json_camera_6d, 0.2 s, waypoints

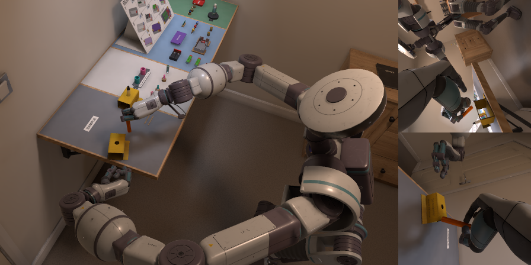R -301 -70 1417, -78 16 61, -54 32 -78, 0, tips 24 44 133, 28 72 135, 9 56 79. L -307 143 1319, -8 -57 82, -99 -4 -12, 7, tips 21 -39 153, 24 -78 154, 9 -54 93. Base. Camera 1222, 15 -62 -77
{"right": {"position": [-0.301, -0.070, 1.417], "rotation": [0.319, 0.935, 0.158, -0.542, 0.316, -0.778], "gripper": 0.000, "thumb": [0.024, 0.044, 0.133], "index": [0.028, 0.072, 0.135], "middle": [0.009, 0.056, 0.079]}, "left": {"position": [-0.307, 0.143, 1.319], "rotation": [-0.102, 0.821, 0.561, -0.992, -0.038, -0.124], "gripper": 0.007, "thumb": [0.021, -0.039, 0.153], "index": [0.024, -0.078, 0.154], "middle": [0.009, -0.054, 0.093]}, "base": [0.000, 0.000, 0.000]}

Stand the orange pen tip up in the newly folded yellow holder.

{"right": {"position": [-0.309, -0.058, 1.401], "rotation": [0.313, 0.902, 0.298, -0.455, 0.418, -0.786], "gripper": 0.000, "thumb": [0.026, 0.057, 0.127], "index": [0.030, 0.059, 0.127], "middle": [0.009, 0.056, 0.079]}, "left": {"position": [-0.307, 0.143, 1.319], "rotation": [-0.102, 0.821, 0.561, -0.992, -0.038, -0.124], "gripper": 0.007, "thumb": [0.022, -0.039, 0.153], "index": [0.024, -0.078, 0.154], "middle": [0.009, -0.054, 0.093]}, "base": [0.000, 0.000, 0.000]}
